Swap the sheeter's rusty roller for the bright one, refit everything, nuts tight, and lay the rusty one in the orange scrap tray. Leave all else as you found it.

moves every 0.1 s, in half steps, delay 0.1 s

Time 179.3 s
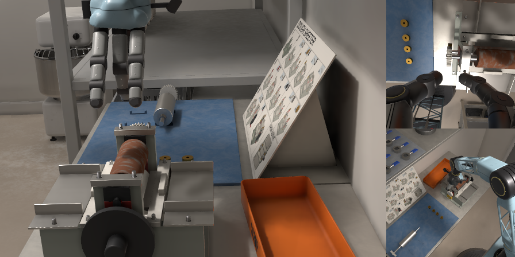C520 R468566487500600500495500400026t500474676i530625657m500524678r470625657e390423529

R506532475
R502526490
R500514500
hold
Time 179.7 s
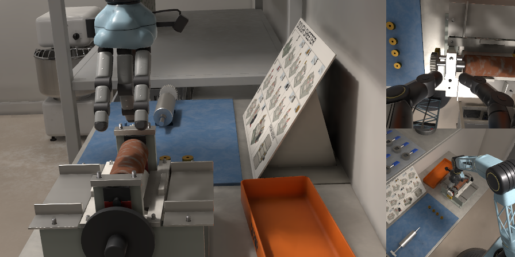C520 R470573480500600500495500400026t500474676i530625657m500524678r470625657e395427525

hold
hold
R500510500
R500520500
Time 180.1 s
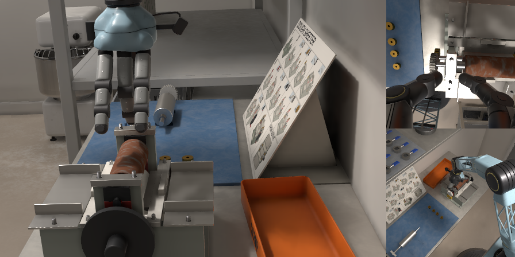C520 R470573480500600500495500400026t500474676i530625657m500524678r470625657e395428525

R500530500
R499532498
R500526497
R500514497
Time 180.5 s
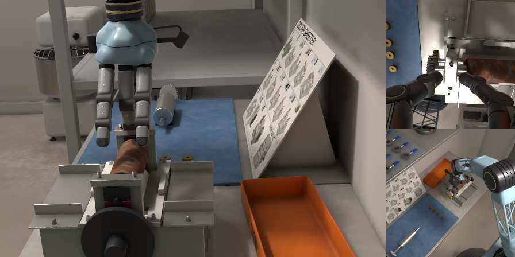C520 R470579480500600500495500400026t500474676i530625657m500524678r470625657e398430524

R500506500
R498504501
Rt500501500m500499500
Rt500504500m500496500
hold
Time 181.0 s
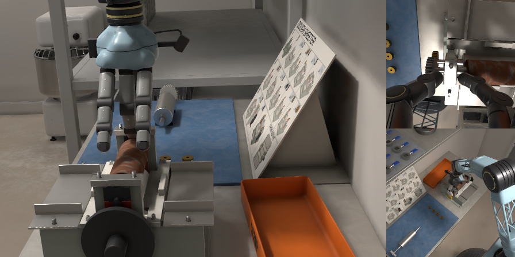C520 R470580480500600500495500400024t500475675i530625657m500523678r470625657e399431523

Rt500504500m500496500
Rt500504500m500496500
Rt500499500m500500501
Rt500504498i500498502m500492497r500497502
Rt500509496i500493506m500484493r500493506
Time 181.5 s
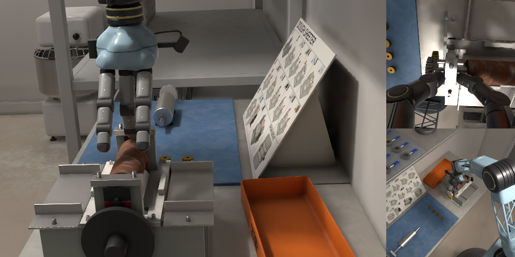C520 R470581480500600500495500400018t500478676i530625657m500520679r470625657e399431523

Rt500514495m500478490r500493506
Ri500493506m500480491r500492506
Ri500492506r500492506
Ri500492506r500492506
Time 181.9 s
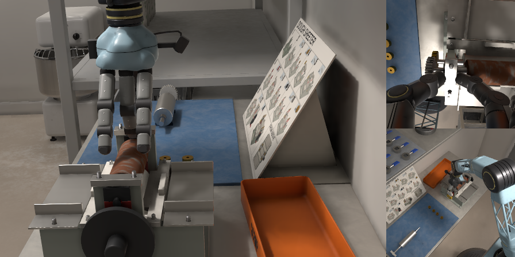C520 R470581480500600500495500400014t500480675i530618663m500517677r470616664e399431523

Ri500492506m500480492r500492505
R500496500i500492505r500492505
R500488500r500492505
R500476500i500497502r500492505
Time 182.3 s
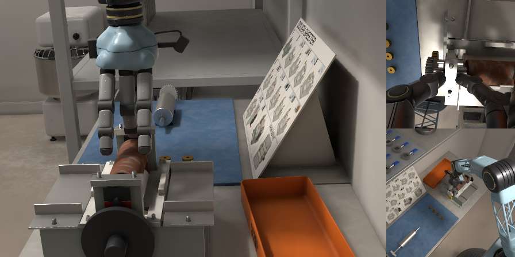C520 R470580480500600500495500400014t500480675i530607670m500518677r470607670e399431523

R498458504i500496502r500492505
R497444512
R496440539
R489448570i500497501r500499500
